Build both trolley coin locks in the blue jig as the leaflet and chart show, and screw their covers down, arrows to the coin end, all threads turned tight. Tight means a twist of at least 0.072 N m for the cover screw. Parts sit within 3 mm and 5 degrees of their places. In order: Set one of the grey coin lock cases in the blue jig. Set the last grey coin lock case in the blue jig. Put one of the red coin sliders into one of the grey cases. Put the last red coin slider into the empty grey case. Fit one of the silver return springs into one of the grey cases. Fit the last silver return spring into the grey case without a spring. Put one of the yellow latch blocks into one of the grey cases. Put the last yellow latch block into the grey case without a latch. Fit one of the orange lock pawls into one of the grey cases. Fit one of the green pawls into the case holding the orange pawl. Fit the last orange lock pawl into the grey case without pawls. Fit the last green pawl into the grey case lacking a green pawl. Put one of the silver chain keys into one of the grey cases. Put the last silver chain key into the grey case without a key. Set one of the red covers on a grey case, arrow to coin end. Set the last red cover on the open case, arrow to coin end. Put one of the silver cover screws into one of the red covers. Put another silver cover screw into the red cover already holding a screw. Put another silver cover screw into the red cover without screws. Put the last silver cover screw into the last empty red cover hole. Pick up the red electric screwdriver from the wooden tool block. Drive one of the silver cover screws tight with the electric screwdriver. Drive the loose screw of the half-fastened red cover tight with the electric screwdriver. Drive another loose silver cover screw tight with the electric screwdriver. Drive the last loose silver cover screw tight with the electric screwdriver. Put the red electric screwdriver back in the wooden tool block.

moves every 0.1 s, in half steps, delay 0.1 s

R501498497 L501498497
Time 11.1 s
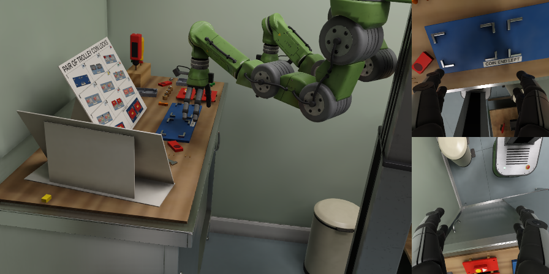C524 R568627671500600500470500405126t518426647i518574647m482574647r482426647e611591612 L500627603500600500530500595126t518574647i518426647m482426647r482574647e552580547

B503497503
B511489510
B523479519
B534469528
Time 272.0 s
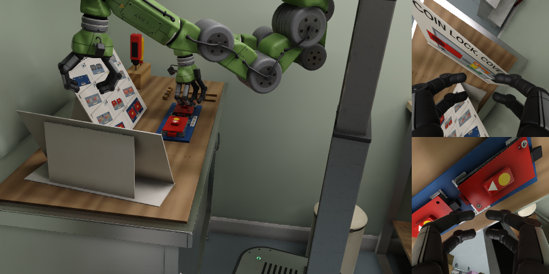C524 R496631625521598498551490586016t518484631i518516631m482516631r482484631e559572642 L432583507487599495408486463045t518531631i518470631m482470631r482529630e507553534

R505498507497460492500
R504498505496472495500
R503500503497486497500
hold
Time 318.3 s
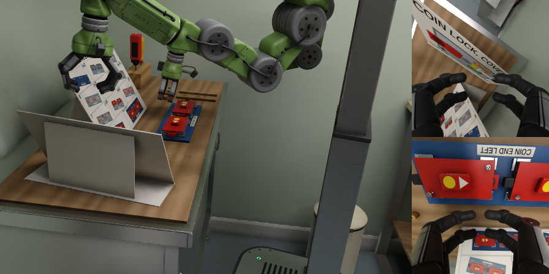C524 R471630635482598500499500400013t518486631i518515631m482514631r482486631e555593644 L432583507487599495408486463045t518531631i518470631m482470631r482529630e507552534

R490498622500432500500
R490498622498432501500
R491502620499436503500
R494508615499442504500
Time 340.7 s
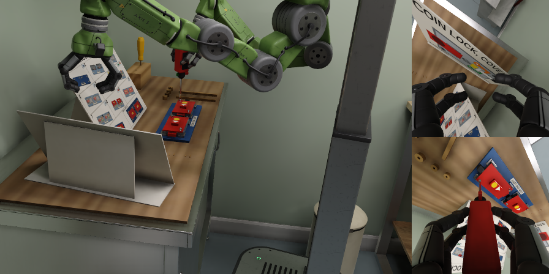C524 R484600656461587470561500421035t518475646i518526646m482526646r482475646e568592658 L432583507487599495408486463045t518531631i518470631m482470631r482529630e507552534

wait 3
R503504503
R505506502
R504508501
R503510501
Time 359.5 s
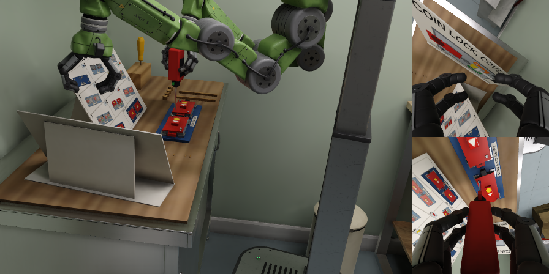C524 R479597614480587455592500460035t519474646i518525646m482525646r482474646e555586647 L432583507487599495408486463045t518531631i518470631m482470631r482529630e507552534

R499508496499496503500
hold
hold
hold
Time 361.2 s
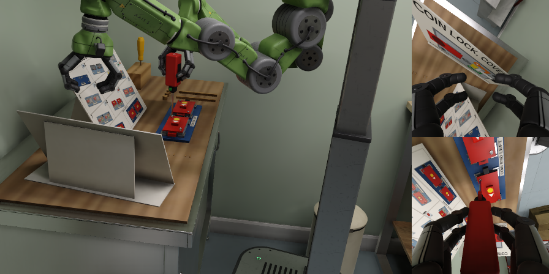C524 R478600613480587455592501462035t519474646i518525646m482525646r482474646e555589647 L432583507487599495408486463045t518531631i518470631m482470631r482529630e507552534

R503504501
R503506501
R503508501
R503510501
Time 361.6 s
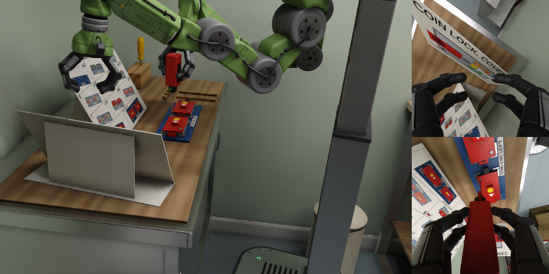C524 R478600613480587455592501462035t519475646i518525646m482525646r482474646e555589647 L433583507487599495408486463045t518531631i518470631m482470631r482529630e507552534

hold
R503510501
hold
R503510501
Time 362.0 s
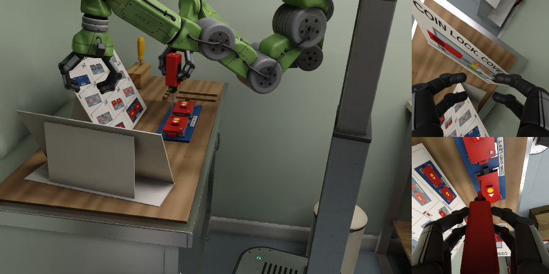C524 R478601613480587455592501462035t519475646i518525646m482525645r482474646e555589647 L433583507487599495408486463045t518531631i518470631m482470631r482529630e507552534

hold
R503510501
hold
hold
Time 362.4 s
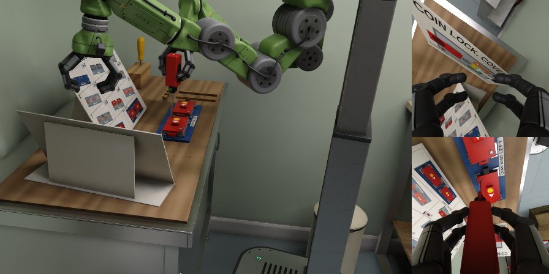C524 R478601613480587455592501462035t519475646i518525646m482525645r482474646e555589647 L433583507487599495408486463045t518531631i518470631m482470631r482529630e507552534

R503510501
hold
hold
R503510501
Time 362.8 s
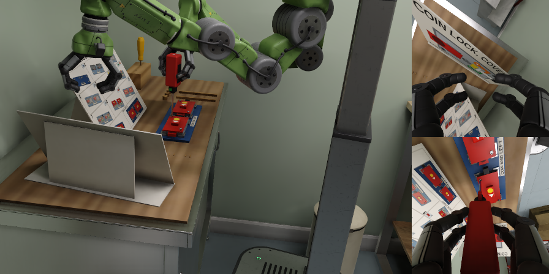C524 R478601613480587455592501462035t519475646i518525646m482525645r482474646e555589647 L433583507487599495408486463045t518531631i518470631m482470631r482529630e507552534

hold
hold
hold
hold
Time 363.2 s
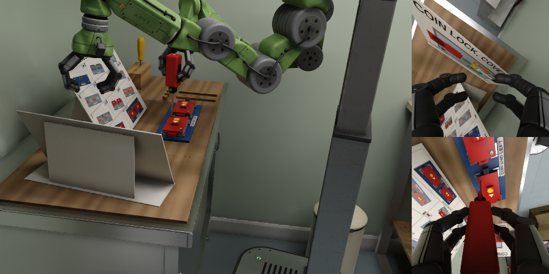C524 R478601613480587455592501462035t519475646i518525646m482525645r482474646e555589647 L433583507487599495408486463045t518531631i518470631m482470631r482529630e507552534

R503510501
hold
hold
hold
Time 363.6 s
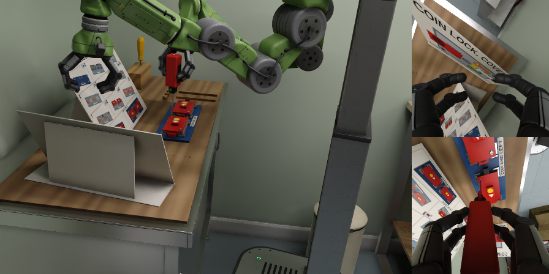C524 R478601613480587455592501462035t519475646i518525646m482525645r482474646e555589647 L433583507487599495408486463045t518531631i518470631m482470631r482529630e507552534

hold
R503510501
hold
hold
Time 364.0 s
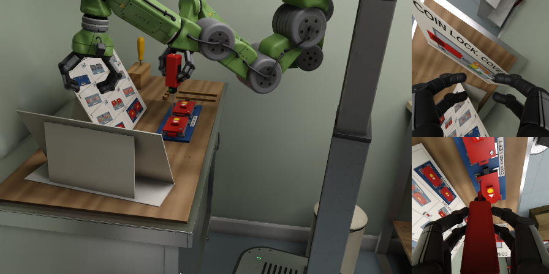C524 R478601613480587455592501462035t519475646i518525646m482525645r482474646e555589647 L433583507487599495408486463045t518531631i518470631m482470631r482529630e507552534

hold
hold
hold
R503510501
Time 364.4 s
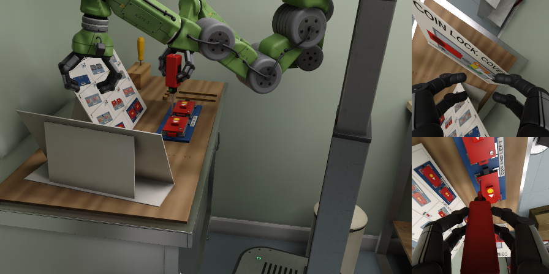C524 R479601613480587455592501462035t519475646i518525646m482525646r482474646e555590647 L433583507487599495408486463045t518531631i518470631m482470631r482529630e507552534

hold
hold
hold
hold
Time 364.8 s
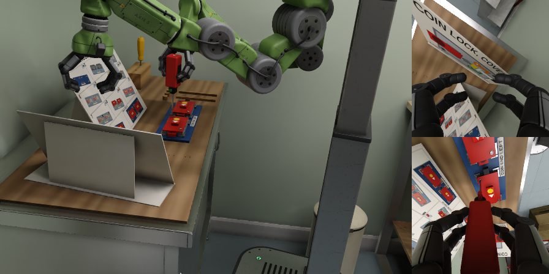C524 R479601613480587455592501462035t519475646i518525646m482525646r482474646e555590647 L433583507487599495408486463045t518531631i518470631m482470631r482529630e507552534

hold
R503510501
hold
hold
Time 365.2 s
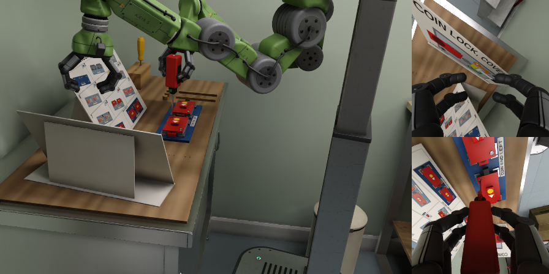C524 R479602613480587455592501462035t519474646i518525646m482525646r482474646e555590647 L433583507487599495408486463045t518531631i518470631m482470631r482529630e507552534

hold
hold
hold
hold
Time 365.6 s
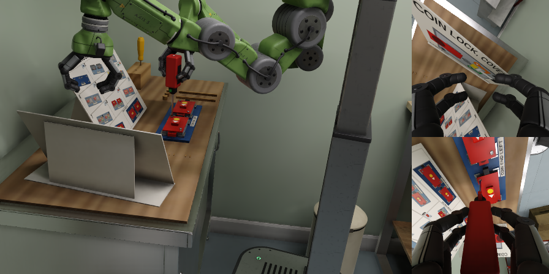C524 R478602613480587455592502462035t519474646i518525646m482525646r482474646e555590647 L433583507487599495408486463045t518531631i518470631m482470631r482529630e507552534

hold
hold
hold
Rr500548471
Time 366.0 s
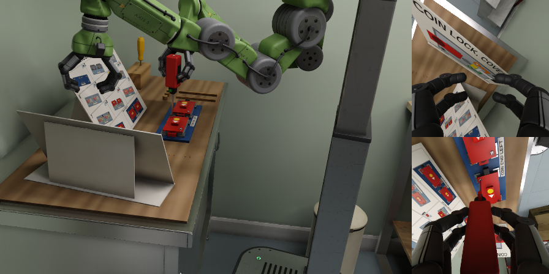C524 R478602613480587455593501462035t519474646i518525646m482525645r482474646e555590647 L432583507487599495408486463045t518531631i518470631m482470631r482529630e507552534

hold
hold
hold
hold
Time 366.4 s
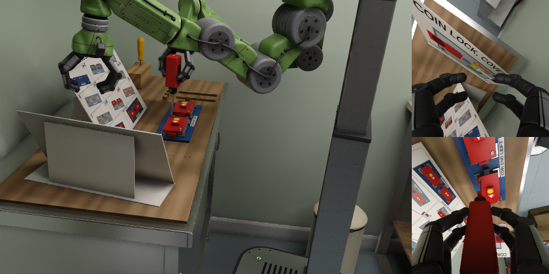C524 R478602613481587454593502463035t518474646i518525645m482525645r482475646e555589647 L433583507487599495408486463045t518531631i518470631m482470631r482529630e507552534

hold
hold
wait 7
R503502501
R501496502499502498500
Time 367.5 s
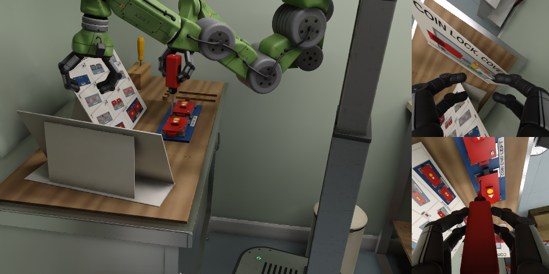C524 R479602613480587454593502463035t518474646i518525645m482525645r482475646e555589647 L433583507487599495408486463045t518531631i518470631m482470631r482529630e507552534

R501496502499494498500
R501496502500486500500
R503496501500480500500
R503496503498480501500
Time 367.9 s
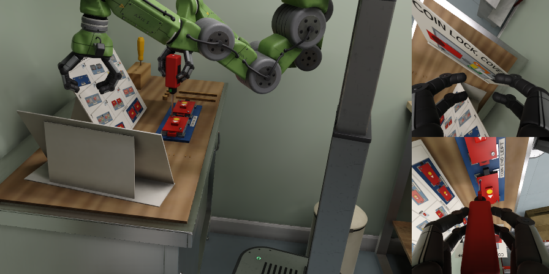C524 R478601613485587453595501470035t519475646i518525646m482525646r482474646e553587647 L432583507487599495408486463045t518531631i518470631m482470631r482529630e507552534

R503494503498486501500
hold
R504490501
R504488501
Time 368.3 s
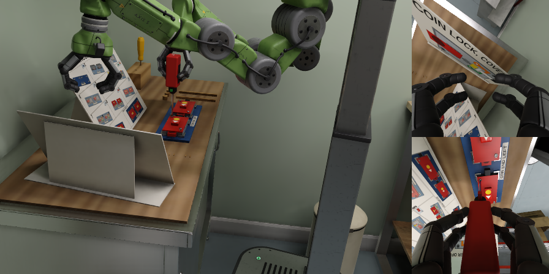C524 R478601613489587452598501478035t519474646i518525646m482525646r482474646e552585647 L432583507487599495408486463045t518531631i518470631m482470631r482529630e507552534

hold
hold
hold
R503488503
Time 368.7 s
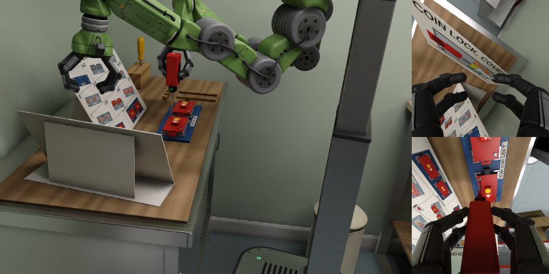C524 R478600613489587452598501478035t519474646i518525646m482525646r482474646e552585647 L432583507487599495408486463045t518531631i518470631m482470631r482529630e507552534

R504478501
R507468491
R511464477501498502500
R518464454501494502500
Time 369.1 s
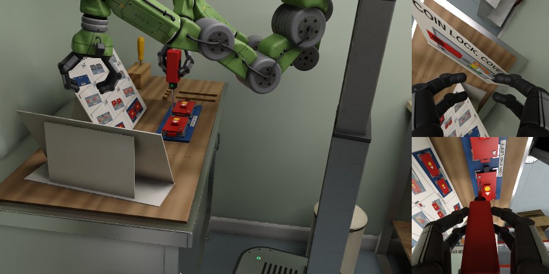C524 R479595611488587452598501478035t519474646i518525646m482525646r482474646e552582646 L432583507487599495408486463045t518531631i518470631m482470631r482529630e507552534

R524472430500492500500
R529484414500492500500
R530496409500492500500
R528508418500492500500
